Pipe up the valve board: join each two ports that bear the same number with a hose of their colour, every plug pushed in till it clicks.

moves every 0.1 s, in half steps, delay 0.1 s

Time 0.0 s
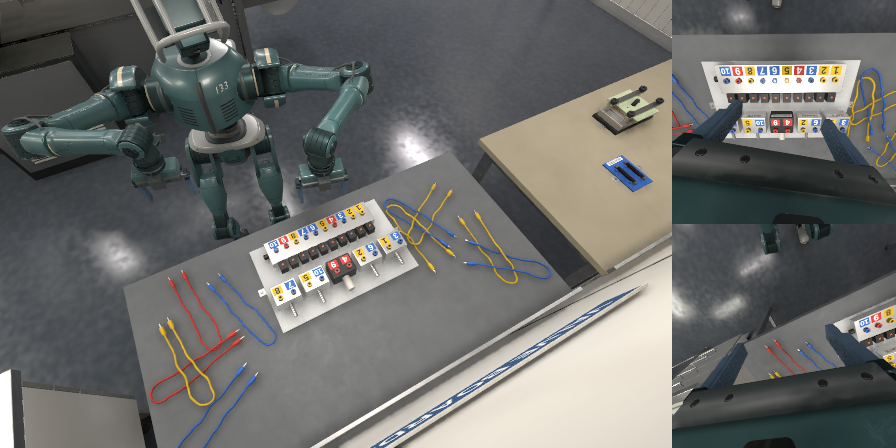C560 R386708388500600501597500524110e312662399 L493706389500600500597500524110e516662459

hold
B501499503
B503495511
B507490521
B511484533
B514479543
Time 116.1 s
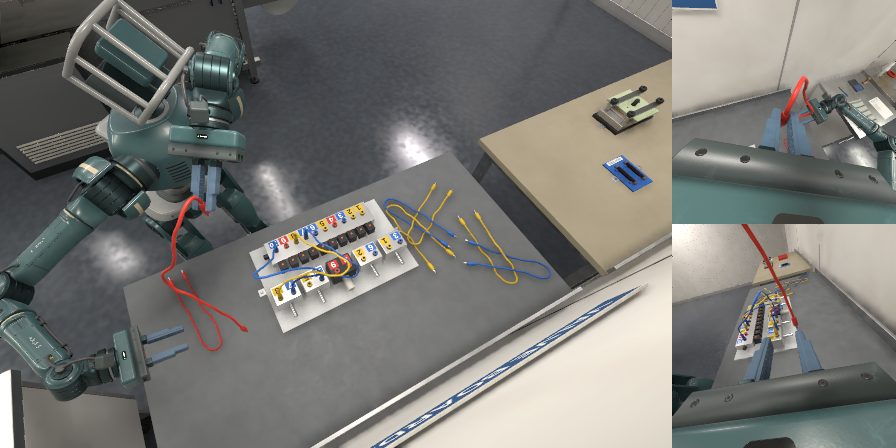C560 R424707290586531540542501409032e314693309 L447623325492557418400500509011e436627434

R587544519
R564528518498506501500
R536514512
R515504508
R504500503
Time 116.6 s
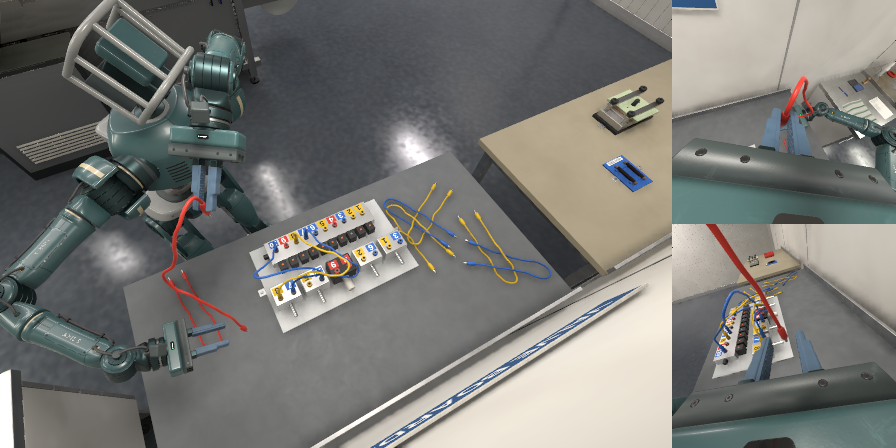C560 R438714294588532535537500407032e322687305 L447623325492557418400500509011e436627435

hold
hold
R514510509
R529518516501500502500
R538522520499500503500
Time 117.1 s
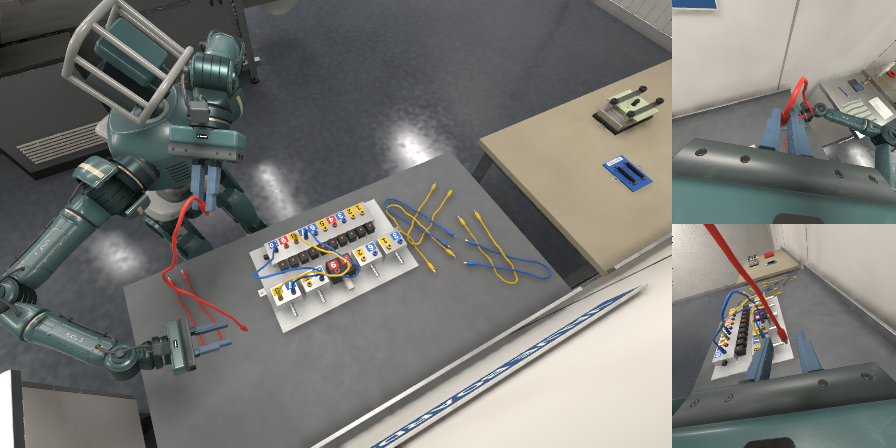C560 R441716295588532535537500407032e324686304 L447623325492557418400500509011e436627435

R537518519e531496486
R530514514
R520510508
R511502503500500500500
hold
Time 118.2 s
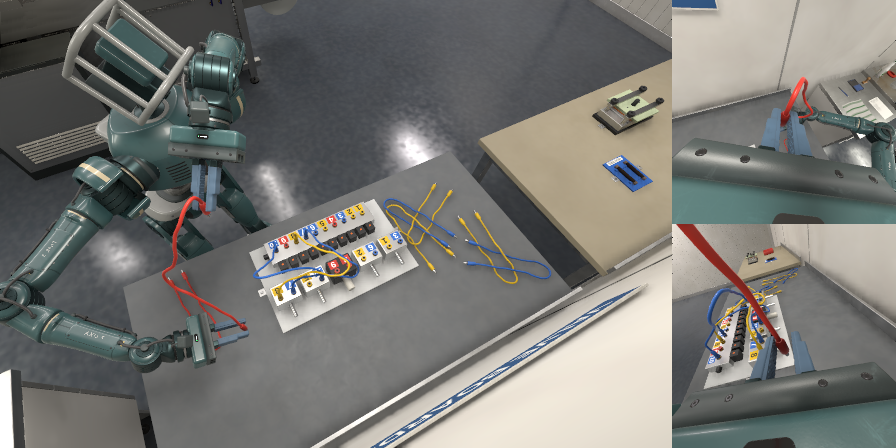C560 R448720299587533535537500407017e330684302 L447623325492557418400500509011e436627434

hold
hold
R501494506498500505500 L509510504500498500500
R505486513494500514500 L526526511500496500500
R509472525491500525500 L552548520500492500500
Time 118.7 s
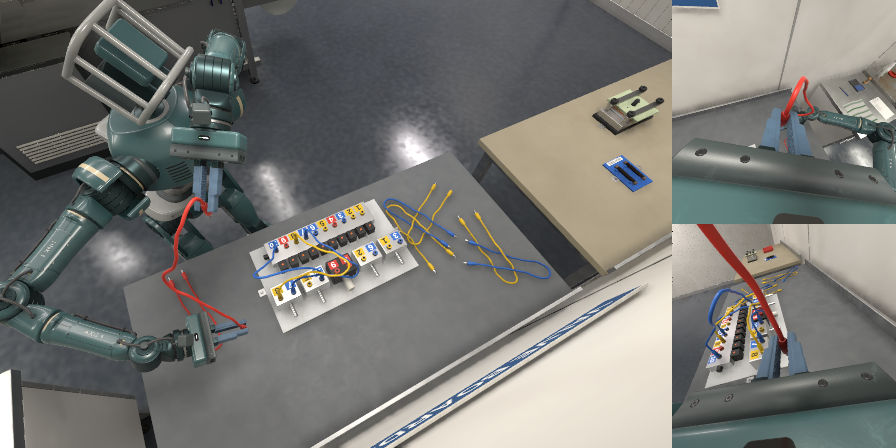C560 R448719299586536535537500407011e330684302 L448625325493557418400500508011e436627435

R513460534487502534500e520472496 L573570531500490500500e538486559
R517452536486510537500e526466498 L586584538500488500500e542490562
R517448536488520533500 L590588541500486500500
R518444534493532524500 L590590538500486500500
R519444531497544515500e520458503 L590590538500488500500
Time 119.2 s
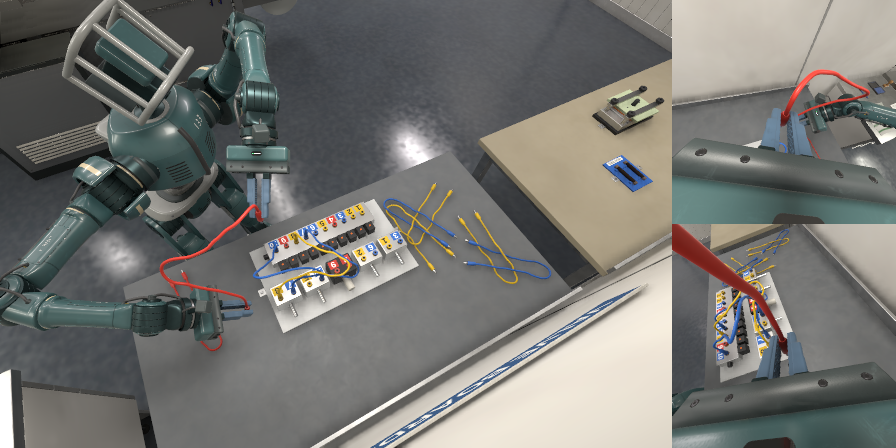C560 R452707308575562523529500404011e335676301 L468644334501556417400499498011e446624449

R521446527499554503500 L584582535500488500500
R518450522501558493500 L573572531500488500500
R517452518501558486500e524474503 L565566529502490499500
R515454515500562482500e542486498 L564564527502490499500
R516454512496568480500e563478498 L567568528500490500500
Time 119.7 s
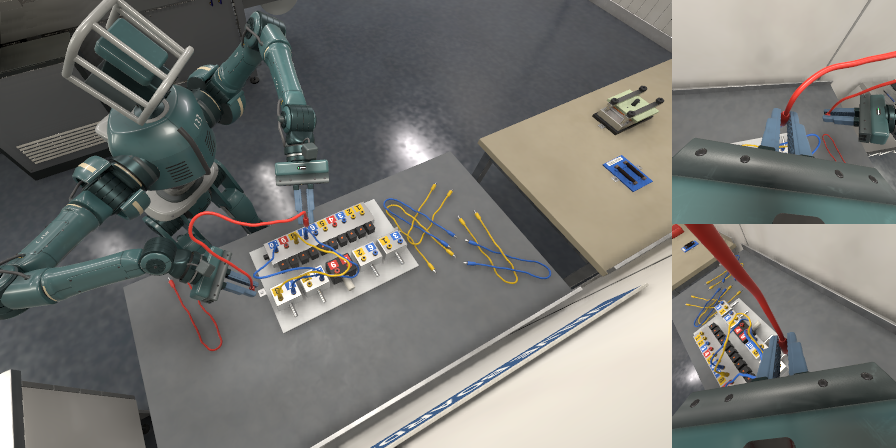C560 R457694315579560485482500402011e340666302 L488664342509557418401500489011e457629457

R513452511492566477500e580460510 L567574528500490500500
R508460511491554480500 L562588528500490500500
R505470509494540485500 L556604524500492500500
R503486501498522492500 L541616517500494500500
L525622509500496500500
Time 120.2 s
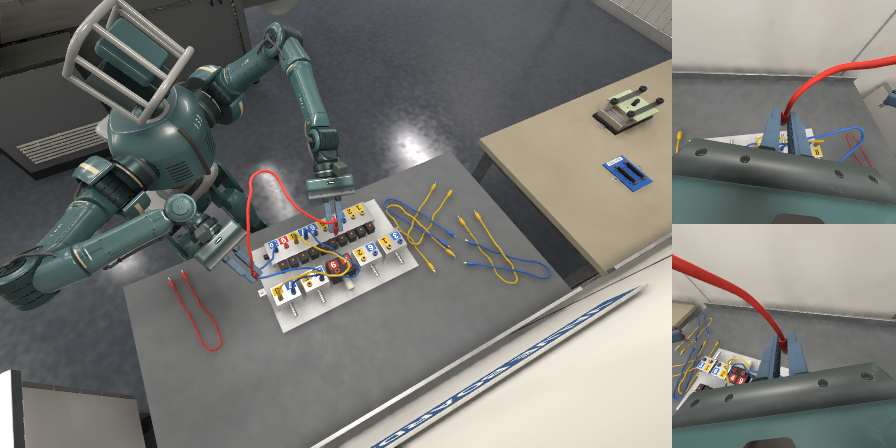C560 R459684318571546446439501421011e358657305 L505691350516556419402499480011e469639461

L509622504
L503622501
L500622500
L500620500
L500614500
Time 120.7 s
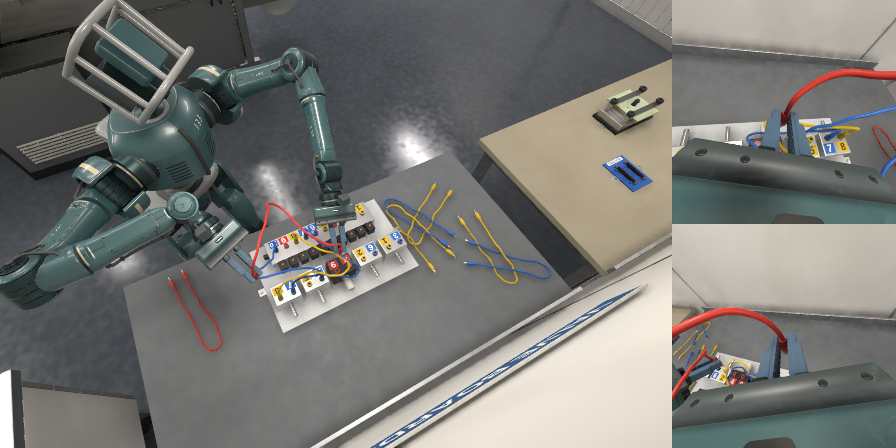C560 R459684317570546446438501421011e358657305 L506723350517556419402500480011e478655457

L500602500
L500576500
L500548500
L500524500
L498510501
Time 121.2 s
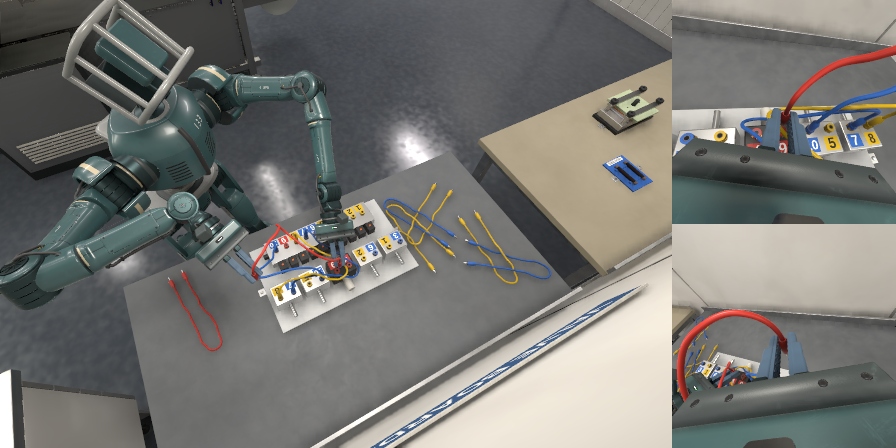C560 R459684317570546446438501421011e358657305 L506741350517556419402500480011e482667454

hold
hold
hold
L504498507
L506498515
L509506518
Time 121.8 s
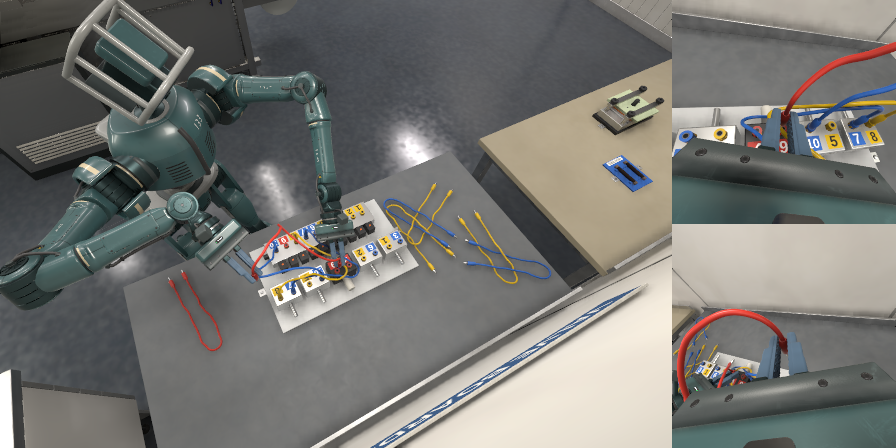C560 R459684317570546446438501421011e358657305 L507741351517556419402500479011e482667455

L509514513502500499500
L505518504
L495516496
L489512488
L484504483
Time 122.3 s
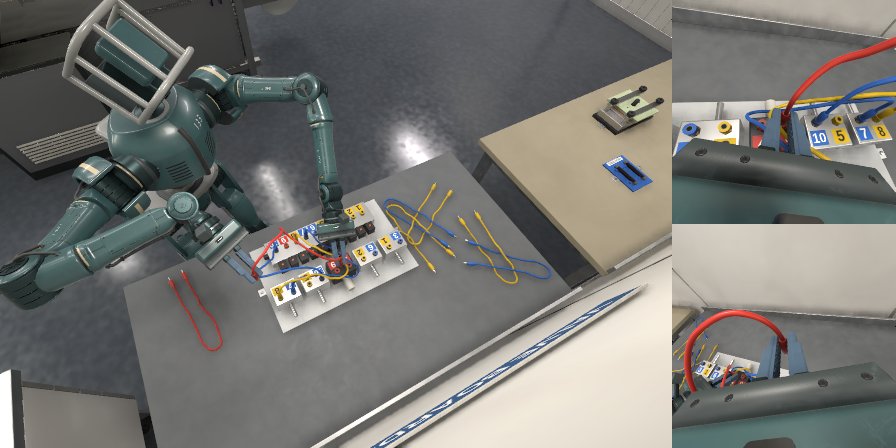C560 R459684317570546446438501421011e358657305 L507744352517557420402500480011e483669456

L480500479
L480500479
L488500486
L498500496
L506498506
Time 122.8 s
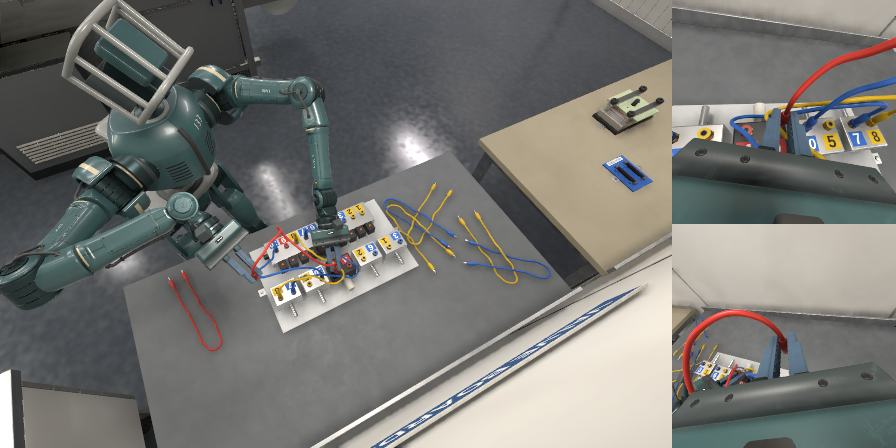C560 R459684317570546446438501421011e358657305 L503744348517557420402500479011e481668451

L509496513
L507496510
hold
hold
hold
L500504500498500501500
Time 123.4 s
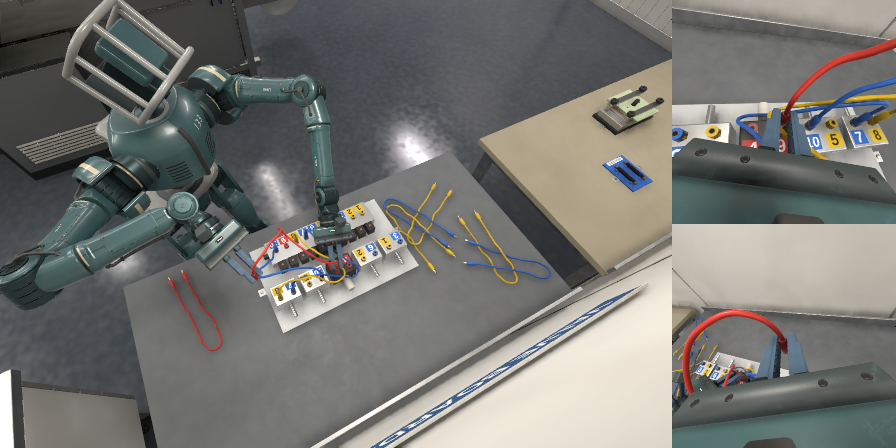C560 R459684317570546446438501421011e358657305 L505744350517557420402500479011e482668453

L500506500497500499500
L501510502
L500516500
L500524500
L500534500503500501500
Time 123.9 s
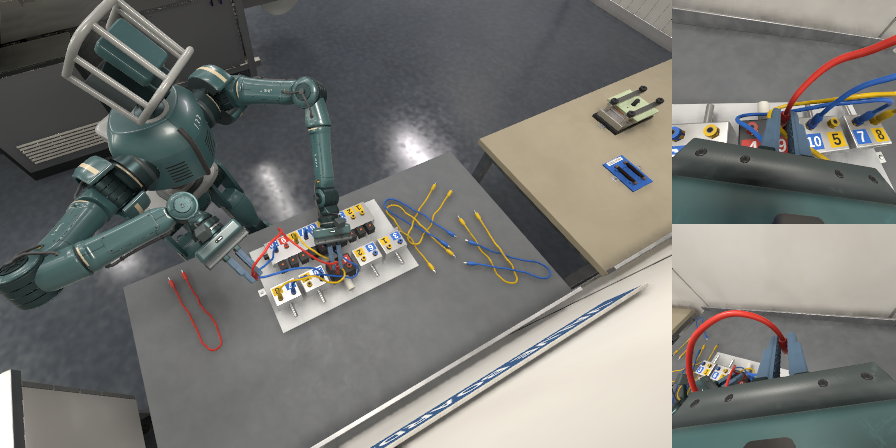C560 R459684318570546446438501421011e358657305 L505745350518555418402501479011e483671453

L500542500506500503500
L500544500508500502500
L500550500
L500556500
L500562500
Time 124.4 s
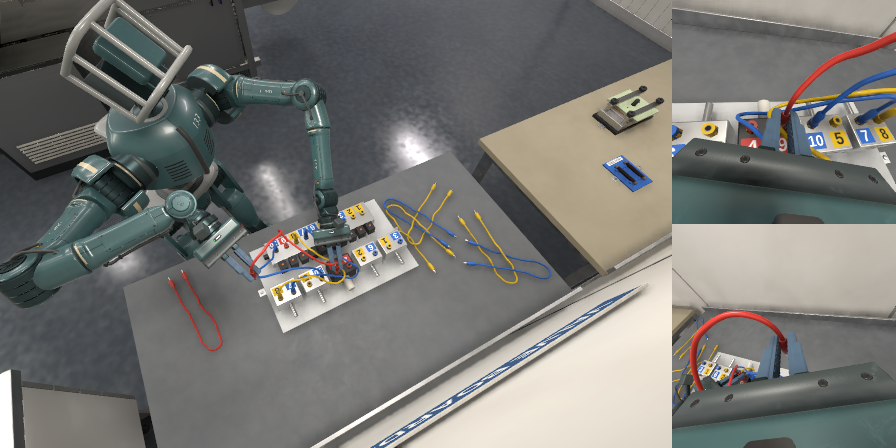C560 R458683318571545446439501421011e358657305 L505747350518554418402501479011e483672453

L500564500
L500544500
L500530500
L500516500508500502500
L499504503504500503500
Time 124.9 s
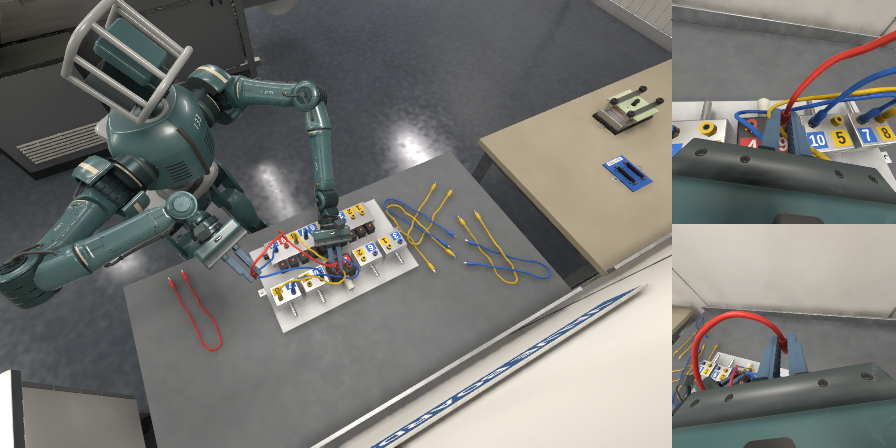C560 R459684318570546446438501421011e358657305 L505748350518555418402501479011e483673453

L499502503
L498500501
hold
hold
R500498525500504500500 L499502503503500501512
R502498555500510500500
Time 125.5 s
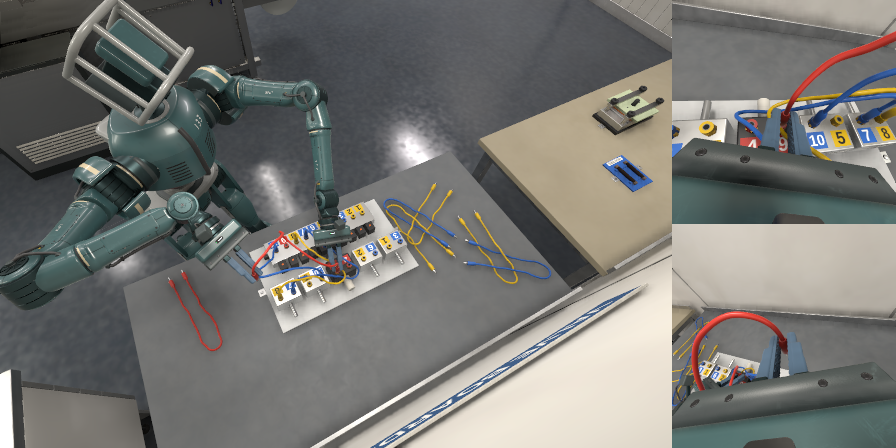C560 R459684317570546446438501421011e358657305 L505748350517555419402500479011e483672453

R505496590500516500500e586448543 L499496512500500500500
R507496612500520500500e607436565 L496486522501500502500
R509494622500522500500e618436585 L495468530505500502500
R508494625500522500500e613442601 L494450531510500502500
R506496626500522500500e593430627 L494432523515502503500
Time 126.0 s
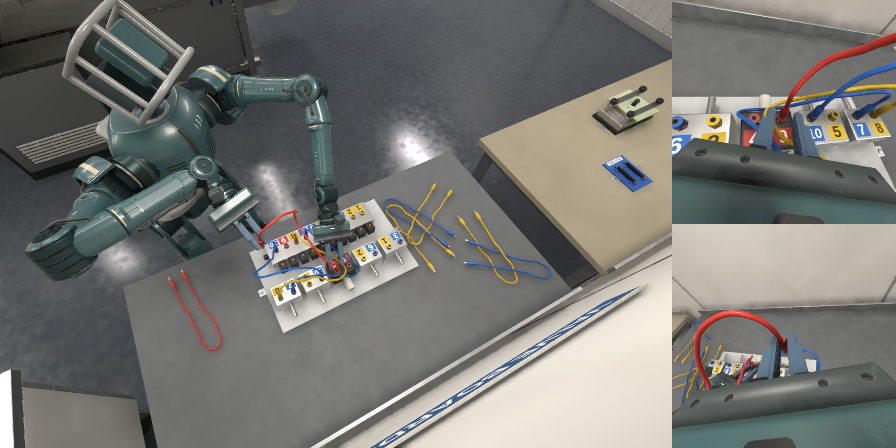C560 R461683343561546435426501432011e386641323 L504743354517558420402500479023e481663456

R507504623500522500500e568420654 L500416516521504505500
R506530613500520500500e560442651 L510400515525506505500
R505562595500516500500e556474635 L517390516525508505500
R505594561500510500500e558508596 L524386515524512503500
R504612529e558534558 L528386514522516504500e497490520
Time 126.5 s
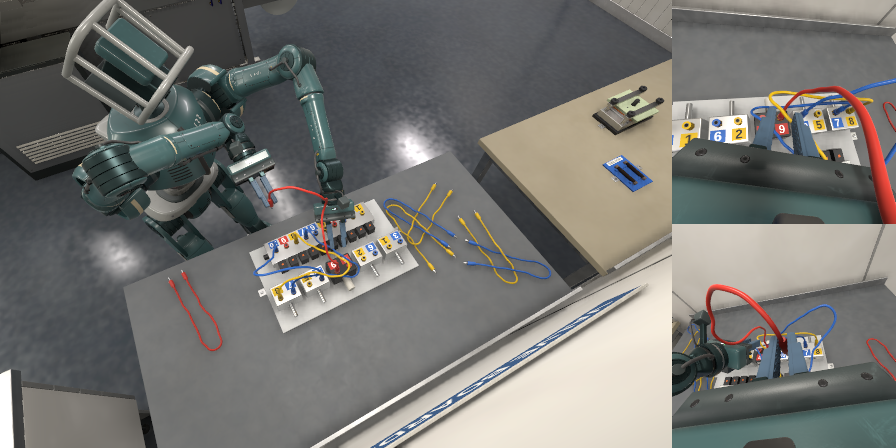C560 R462688370549546426416501445011e400630353 L505722359512571431401500483023e474647458

R503622510e560550532 L531386515519518501500e516516521
R504624503e563566516 L538390520512518501500e517522511
R503622501e563574512 L540392520496524500500e516522509
R500618500e558578515 L539402518476532502500e521532514
R501616502e555592505 L535422515462534505500e528546519
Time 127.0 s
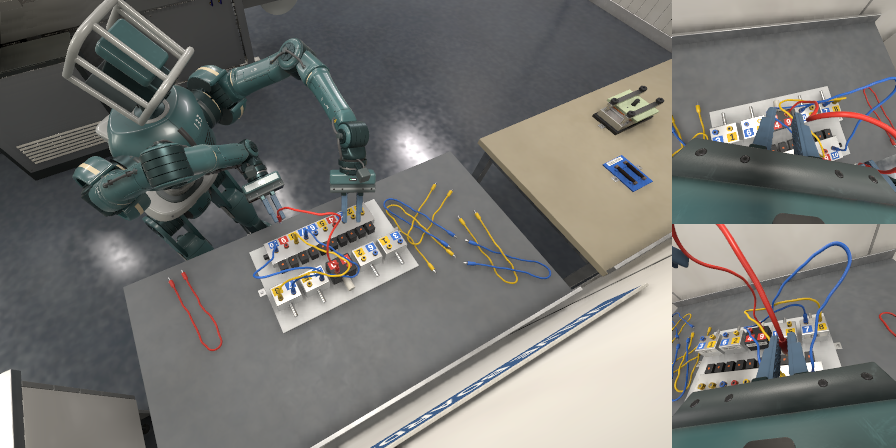C560 R463719374547545425415501447011e416644363 L514692363500578438400500500023e476649461

R503612501e550604492 L532442513455530506500
R498592496e537596485 L526458506455526508500
R493568495e523576479 L521468505456524510500
R493536495e510548481 L514478506466518509500
R496514497e503524485 L509486504479512507500
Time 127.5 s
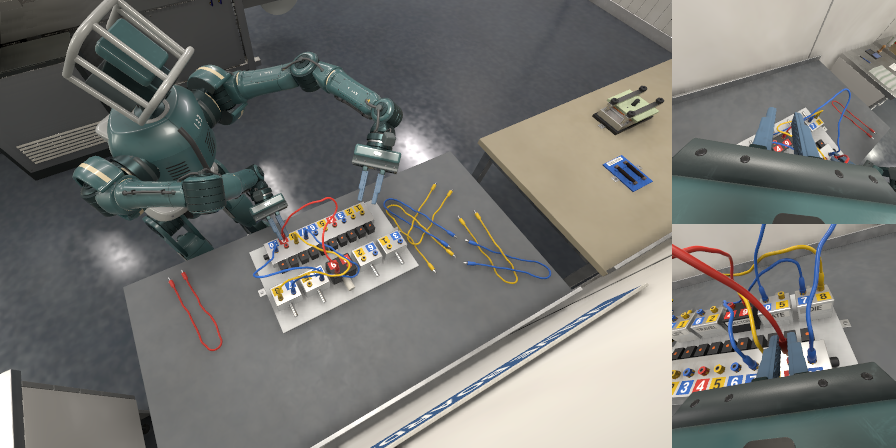C560 R462746373548546425415501447011e427669360 L522676366475547415404500528023e483664464

Re501510493 L503492501490506503500
L500498500496502500500
hold
hold
R499500498
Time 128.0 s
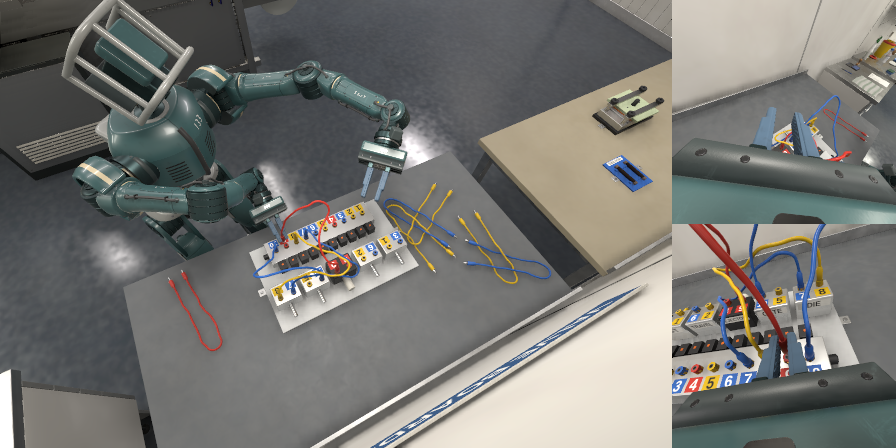C560 R462746373548546425415501447011e427670359 L523675366471540413405500532023e483666463

hold
hold
hold
hold
hold
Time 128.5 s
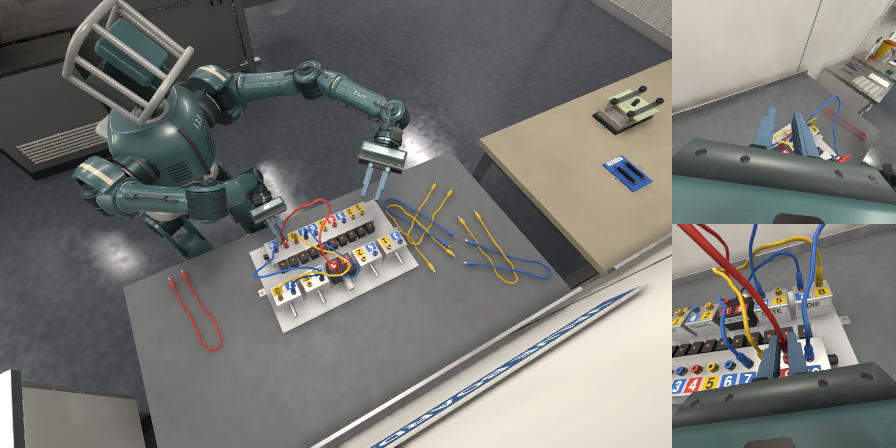C560 R461746373548546425415501447011e427670359 L523675366471541413405500532023e483666463

R507504501499500503500
R512510501500500504500
R509514500500500504500
R502516499
R500518500
R501520502
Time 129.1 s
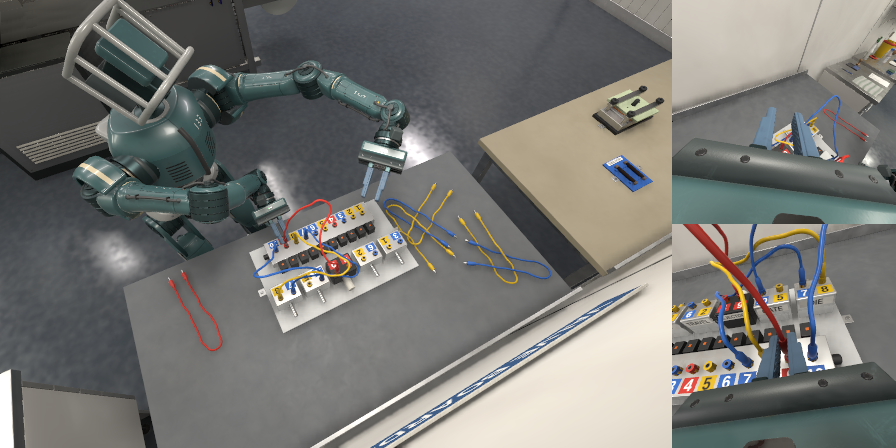C560 R463749373546547425415498447011e428672360 L523675366471541413405500532023e483666463

R501524502501500502500
R500528500e503530494
R500534500504500503500e502538483
R500536500506500503500e500536479
R500540500
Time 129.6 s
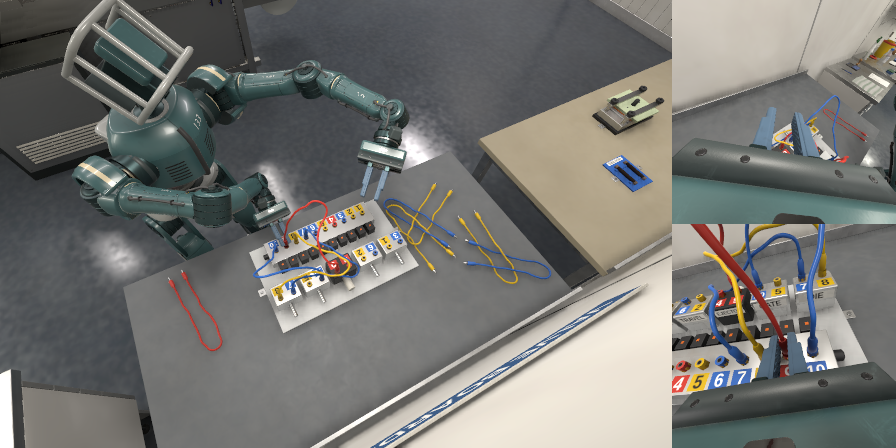C560 R463753373546546424415498447011e429679359 L522674367471540413405500532023e483666463

R500536500
R502542499508498507500
R502544499
R501534502
R501518502509498509500
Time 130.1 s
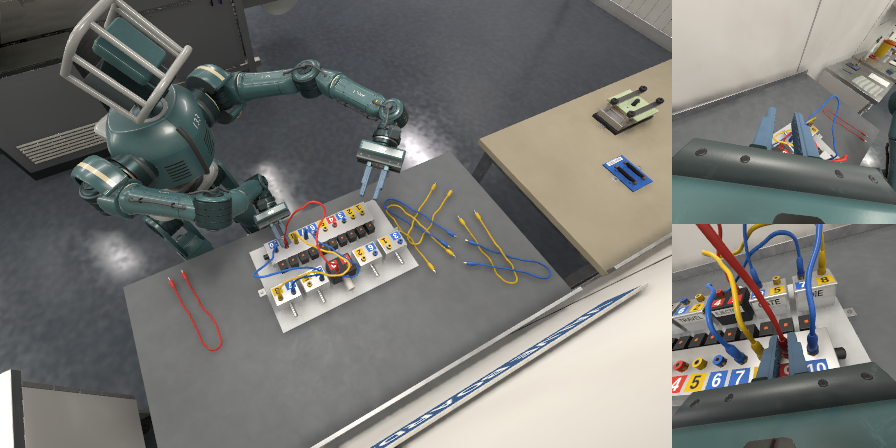C560 R463754373547544423415499448011e429680359 L522674367471540413405500532023e484666463

R501506502506498508500
R499494503505498504500
R499490503
hold
R499490503499500498500
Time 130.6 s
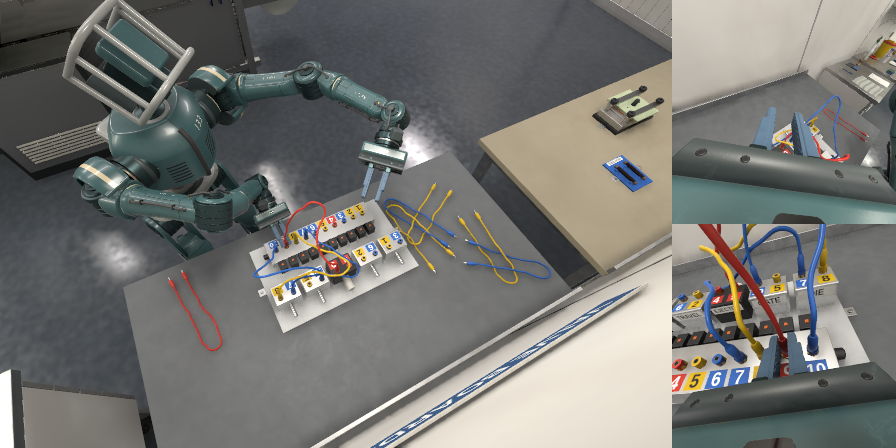C560 R463754373546547425415498447011e428679358 L523675366471541413405500532023e483666463

hold
hold
hold
hold
R499492503497500499510
R498492505499500498500
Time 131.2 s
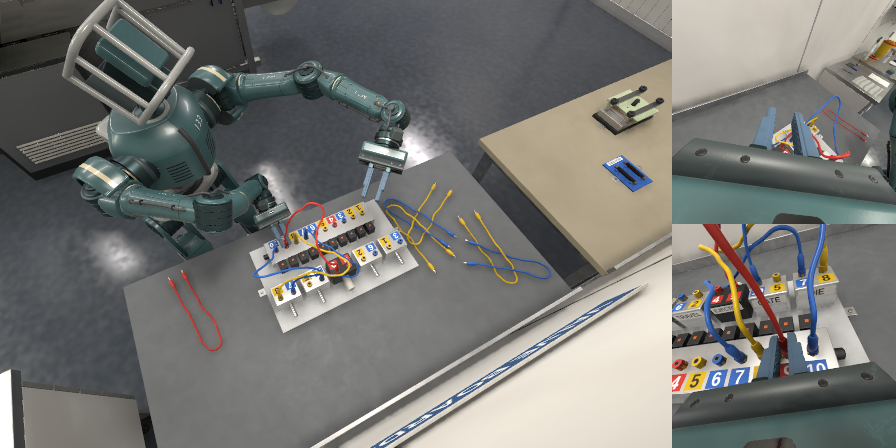C560 R463754373546548425415498447011e428679357 L523675366471541413405500532023e483666463

R493488513500500496500
R486488521503500496500
R485472526504500500500
R486454528509500504500
R490434524514500509500
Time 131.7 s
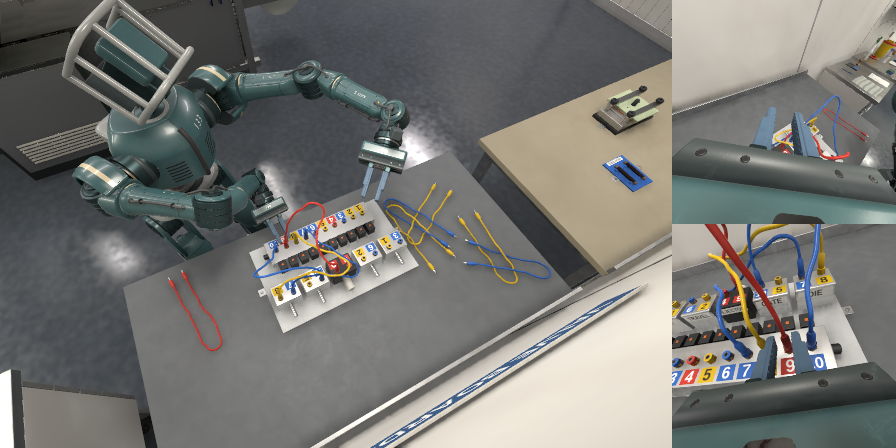C560 R461748377547548426415501447021e428675358 L523675366471541413405500532023e483666463

R496416514517502511500e475424475
R499398507520502512500e461394478
R498386505521504514500e448382483
R497380504521504514500e437386484
R496378502520506512500e438412477
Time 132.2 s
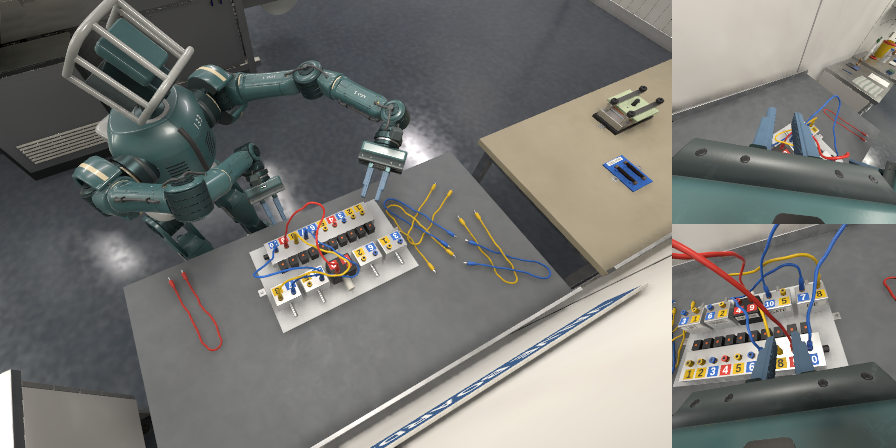C560 R460723380539565435414501449021e417650352 L523675366471540413405500532023e483666463

R497376499519506510500e440432473
R494378494519506510500e438438477
R483390473522508511500e434452461
R470406448523510513500e433472438
R458444418523510513500
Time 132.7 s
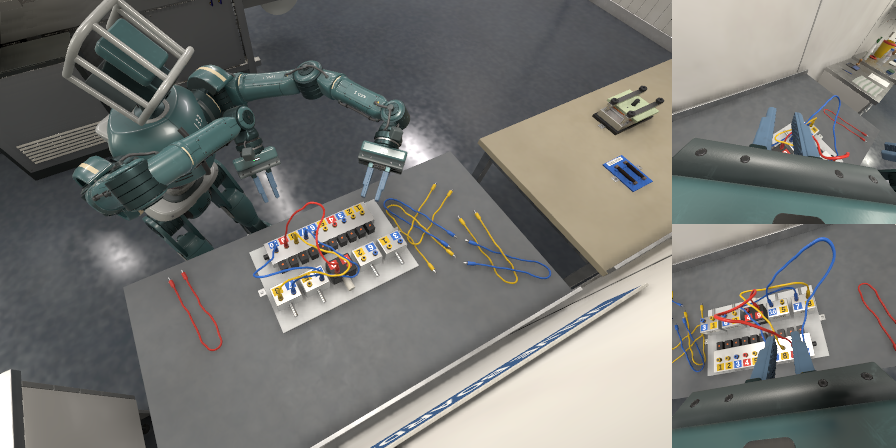C560 R457692377529579446411501454021e400636342 L523675367471540413405500532023e483666463

R448480398521508509500
R443508388519508510500
R443518388518510508500
R444530391518510508500
R444540394521510509500
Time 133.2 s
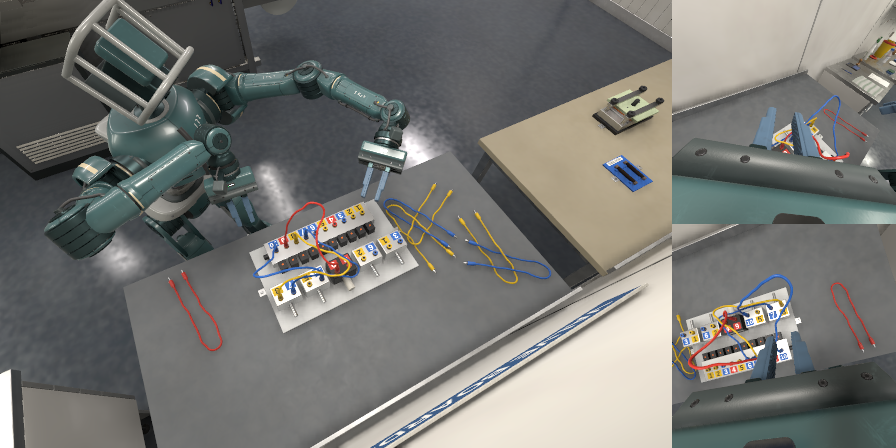C560 R445689353519589459408501461021e383642321 L523675366471541413405500532023e483666463

R445550398521510509500e411562434
R447560401524510510500e413564447
R451570408525508509500
R454578414527510508500
R456582417527510508500
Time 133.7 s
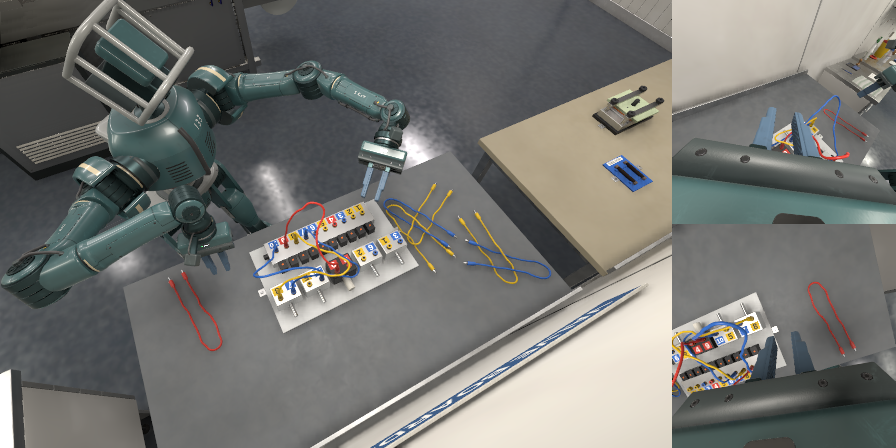C560 R431703327508597478405501469021e360659304 L523675366471540413405500532023e483666463

R458584421527510508500
R460590426527508508500
R463596431526508506500
R470602444523508506500
R477606458519508506500
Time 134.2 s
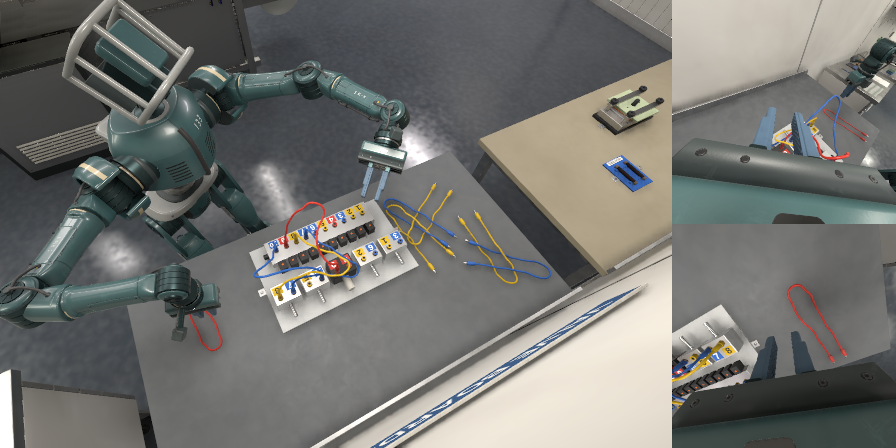C560 R419729305500600505403501478021e343678299 L523675366471541413405500532023e483666463

R487610475515506503500
R496610488512504501500
R498592496507502501500
R500568500505502502500
R501538502
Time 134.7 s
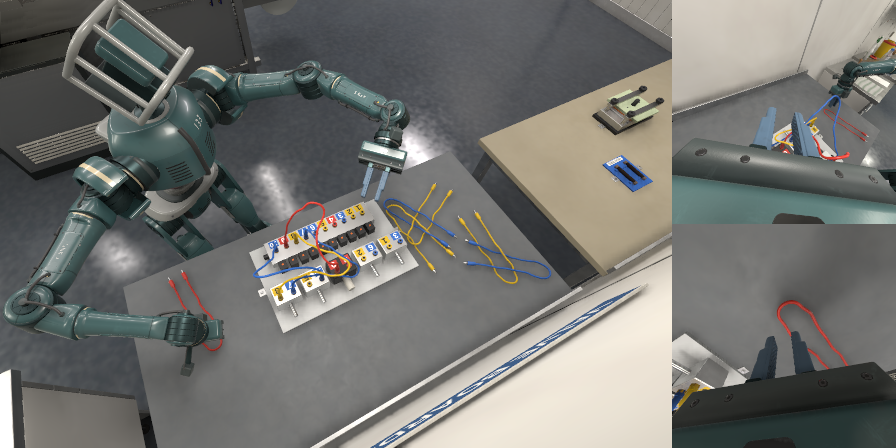C560 R416754300497599516402501481021e344684299 L523675366471541413405500532023e483666463

R501518502
hold
hold
R500500500
hold
R502504499
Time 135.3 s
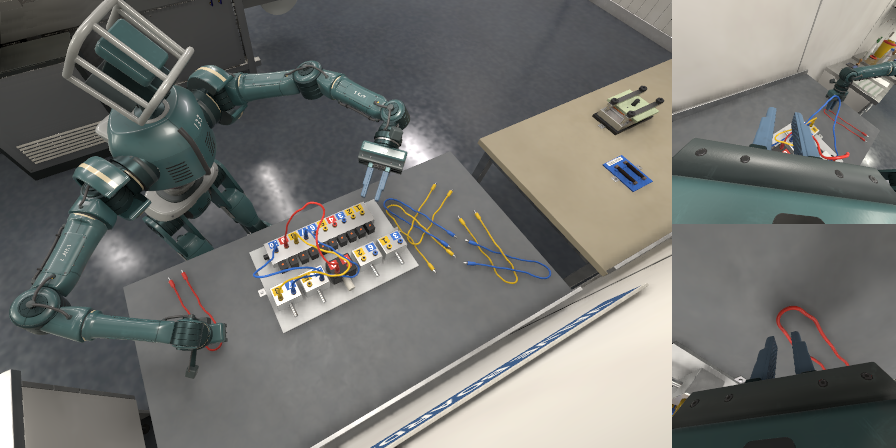C560 R416759301497598517402500482021e345686299 L523675366471541413405500532023e483666463

R506518499500498500500e513494500
R510532497e521502498
R510540497500498500500e520506499
R505542497
R502532499
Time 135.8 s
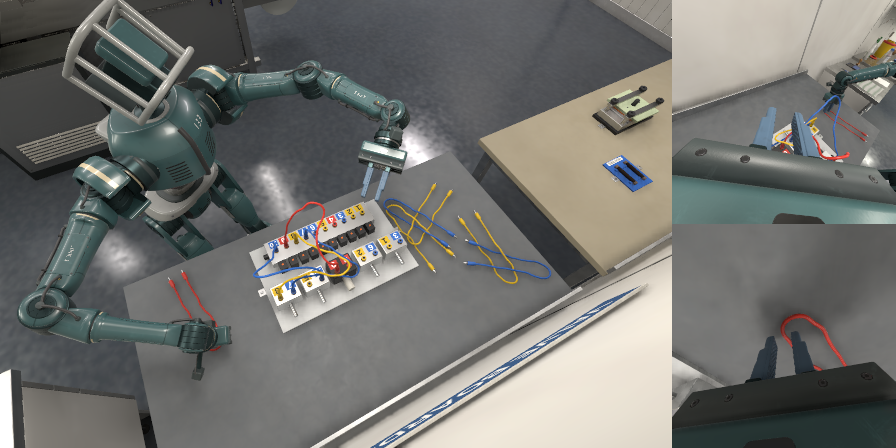C560 R418766300497598517402500481021e349686298 L523675366471541413405500532023e483666463

R502520499
hold
hold
hold
R500504500502500499479 L501502497500500500509
hold
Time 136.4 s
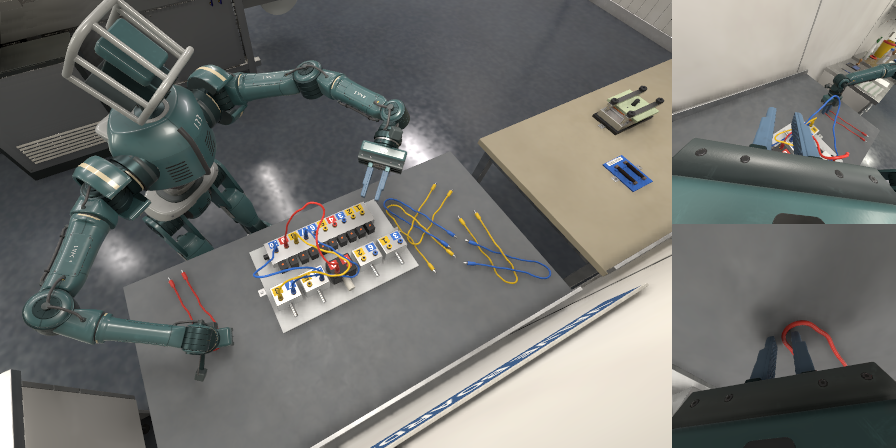C560 R418769300497598517402500481021e350687298 L523675366471540413405500532023e483666463

hold
hold
L503500501
hold
R505502502
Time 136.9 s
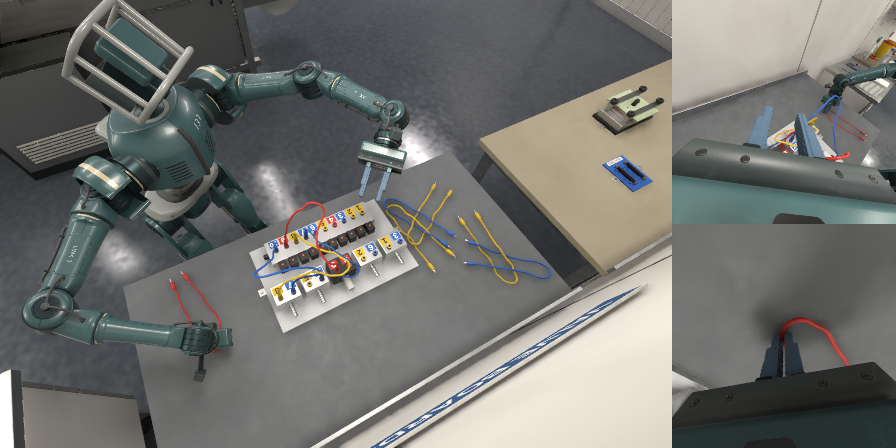C560 R417769300496598518402500481005e350687298 L523675366471540413405500532032e483666463

R505490502
R504474503499500498500
R499450503496498500500
R498434505493494499500
R499426507487490498500
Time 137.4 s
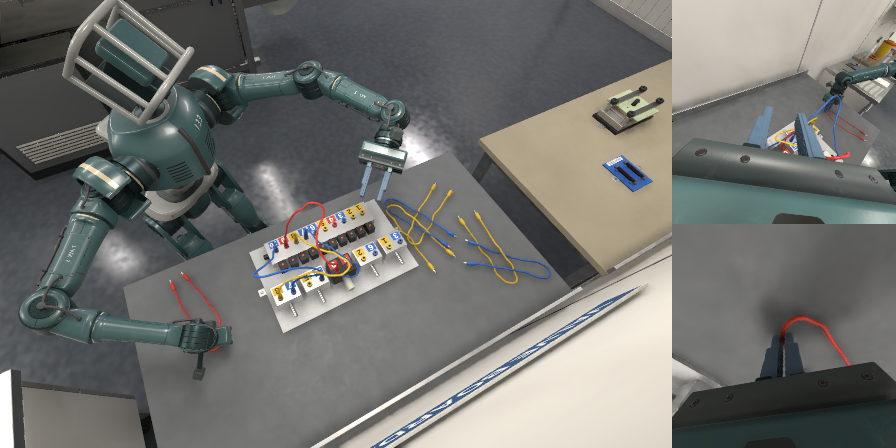C560 R418762300497599516402500479005e348685298 L523675366471540413405500532032e483666463

R500426509484488495500
R501424511481484494500
R499422512479484495500
R500418513478482493500
R500414513477482492500e487476505
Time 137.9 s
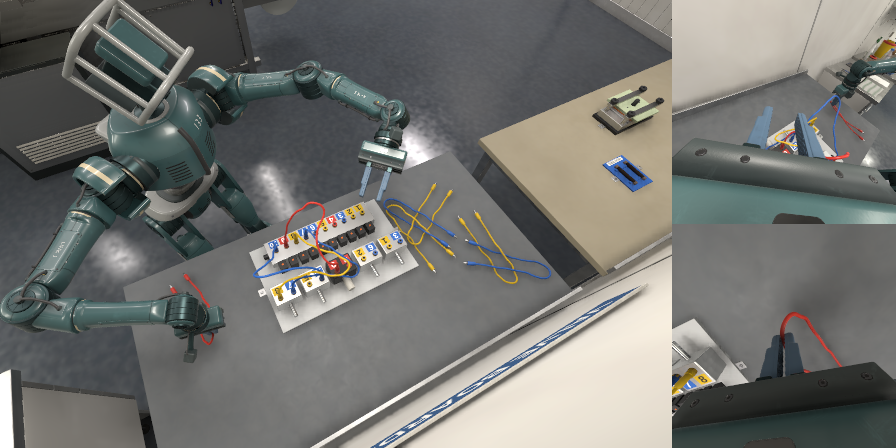C560 R418744303500600501405501469005e343681299 L523675366471540413405500532032e483666463

R503408514476482490500e487474505
R503406514476482490500e491476505
R502402517476480488500e489476506 L500502500
R503398519476478488500
R503392519477478487500
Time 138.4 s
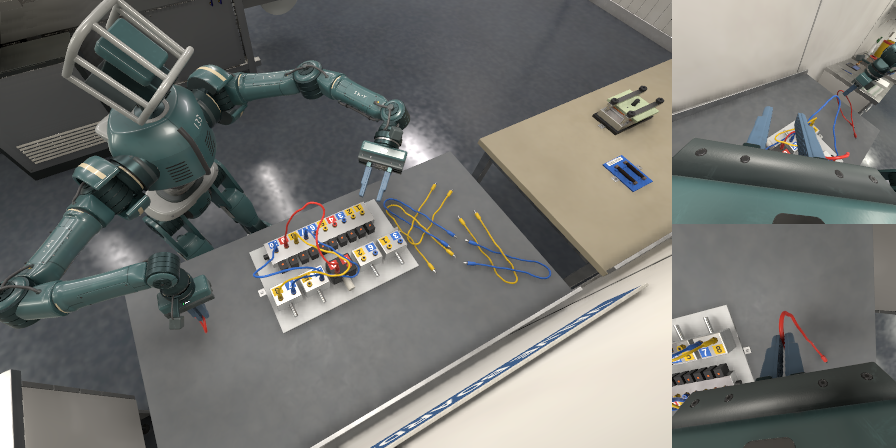C560 R419720307511598481412501453005e340675300 L523675366471540413405500532032e483666463

R504388520479480486500 L496496502
R504386520478480484500 L480486506498504501500
R504384520480480484500 L458474515496510502500
R505380522481482485500e506458511 L432456525495516503500
R503378523484482486500e508452514 L412442531495520503500
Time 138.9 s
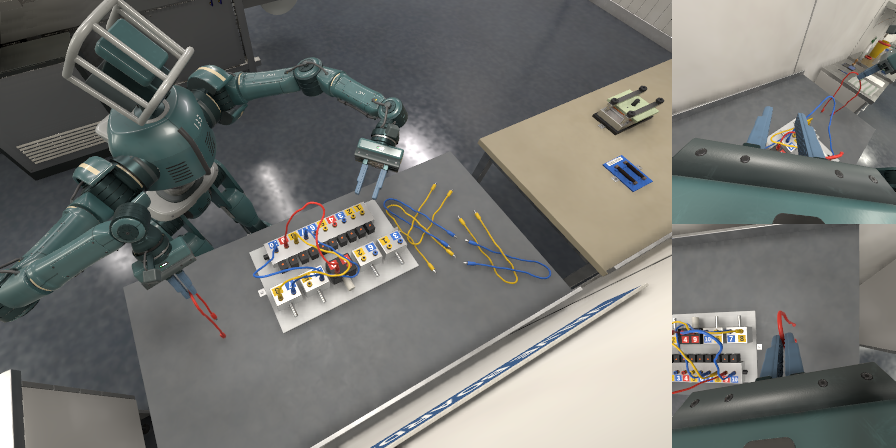C560 R420687312531588465424501435005e340665303 L517671368467539414407500536032e484664470

R503376523484482488500e510452515 L401438535493522504500
R503376523486482487500e513454516 L399438536493522504500
R503378523488484486500e514452518 L405440535493522504500
R503378523487484484500e514450522 L412442531495520503500
R503376523487484484500e515450524 L434458524495516503500
